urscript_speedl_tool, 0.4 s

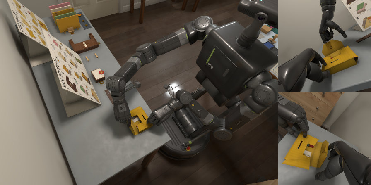R 6 875 401, 1 99 13, 33 12 -94, 57, tips 15 -2 125, 15 96 125, 6 44 74, -10 40 66, -21 39 59. L 141 905 398, -42 88 -22, 68 46 56, 8, tips 15 -30 125, 15 -63 126, 6 -44 75, -10 -40 66, -22 -39 60. Base. Camera 1738, 7 84 54, 100 -9 0

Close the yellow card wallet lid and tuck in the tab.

speedl(in_tool([-0.008, 0.011, 0.057, -0.02, -0.03, -0.17]), a=5) # right
rq_move(102) # right
set_thumb([0.000, 0.000, 0.000]) # right
set_index([0.000, 0.000, 0.000]) # right
set_middle([0.000, 0.000, 0.000]) # right
set_ring([0.000, 0.000, 0.000]) # right
set_little([0.000, 0.000, 0.000]) # right
speedl(in_tool([0.000, -0.001, 0.001, 0.00, 0.00, 0.00]), a=5) # left
rq_move(243) # left
set_thumb([0.000, 0.000, 0.000]) # left
set_index([0.000, 0.000, 0.000]) # left
set_middle([0.000, 0.000, 0.000]) # left
set_ring([0.000, 0.000, 0.000]) # left
set_little([0.000, 0.000, 0.000]) # left
set_base([0.000, 0.000, 0.000])
